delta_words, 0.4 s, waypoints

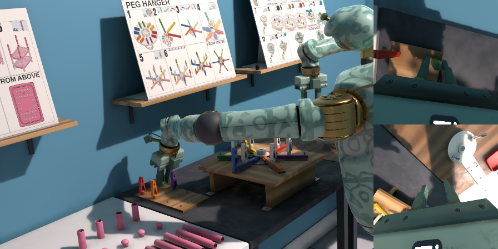R 433 419 1778, 0 100 1, 97 0 24, 40. L -132 583 1562, -25 94 24, 70 0 72, 28. Base. Camera 610, -2 24 97, 100 9 0

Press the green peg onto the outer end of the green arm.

R right 0 L down 2 tipaway 0 B500500500
